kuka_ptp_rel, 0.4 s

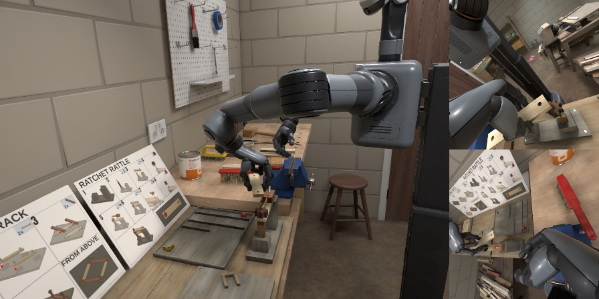R joints 47 65 -64 116 -70 46 -114, 367 31 210, -60 74 -29, 64 23 -73, 23, tips 17 27 123, 25 67 125, 6 67 124, -14 67 121. L joints 43 94 -52 120 127 -91 -114, 356 317 161, -4 -2 -100, 84 54 -4, 26, tips 16 -25 123, 25 -67 125, 6 -67 125, -13 -42 56. Torso joints 767. Base. Camera -35 1103 538, 52 -81 -28, -85 -53 -5

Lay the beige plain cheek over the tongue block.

R: PTP_REL {A1 0.19, A2 0.06, A3 0.09, A4 0.10, A5 0.08, A6 0.12, A7 0.22}
R: GRIP(23.7)
L: PTP_REL {A1 3.08, A2 0.30, A3 -5.20, A4 4.99, A5 -4.99, A6 -3.69, A7 -9.50}
L: GRIP(10.9)
SET_torso({t1 -1.9})
